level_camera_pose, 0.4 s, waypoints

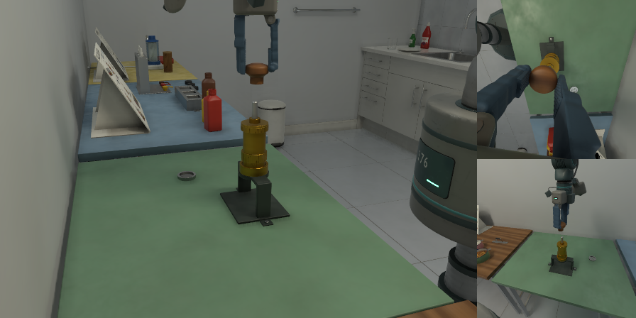R 15 127 842, 0 100 -1, -100 1 5, 44. Base. Camera 443, 0 36 93, 100 0 0
R504532460500600499400501505044 B500500500

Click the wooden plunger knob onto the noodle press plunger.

R503539462500600499400500505036
